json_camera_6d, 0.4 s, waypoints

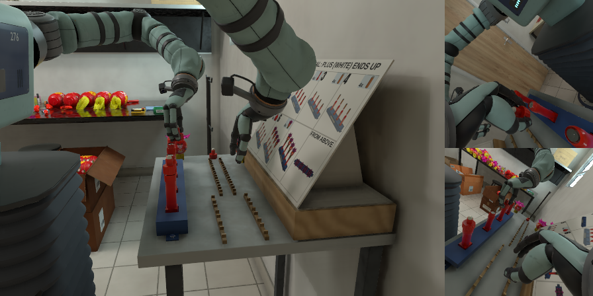R 30 11 597, -23 94 24, -11 -27 96, 30, tips 13 18 105, 18 60 105, 4 61 105. L -107 -29 726, 8 99 9, 21 -10 97, 18, tips 13 -22 104, 18 -52 106, 3 -54 105. Base. Camera 1107, 0 -96 -28
{"right": {"position": [0.030, 0.011, 0.597], "rotation": [-0.967, -0.197, -0.163, -0.106, -0.271, 0.957], "gripper": 0.030, "thumb": [0.013, 0.018, 0.105], "index": [0.018, 0.060, 0.105], "middle": [0.004, 0.061, 0.105]}, "left": {"position": [-0.107, -0.029, 0.726], "rotation": [-0.975, 0.055, 0.217, 0.211, -0.103, 0.972], "gripper": 0.018, "thumb": [0.013, -0.022, 0.104], "index": [0.018, -0.052, 0.106], "middle": [0.003, -0.054, 0.105]}, "base": [0.000, 0.000, 0.000]}

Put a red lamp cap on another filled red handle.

{"right": {"position": [0.030, 0.011, 0.595], "rotation": [-0.967, -0.197, -0.163, -0.106, -0.273, 0.956], "gripper": 0.030, "thumb": [0.013, 0.017, 0.105], "index": [0.018, 0.060, 0.105], "middle": [0.004, 0.060, 0.105]}, "left": {"position": [-0.117, -0.005, 0.694], "rotation": [-0.959, -0.058, 0.278, 0.284, -0.257, 0.924], "gripper": 0.003, "thumb": [0.014, -0.034, 0.101], "index": [0.017, -0.044, 0.103], "middle": [0.003, -0.052, 0.104]}, "base": [0.000, 0.000, 0.000]}
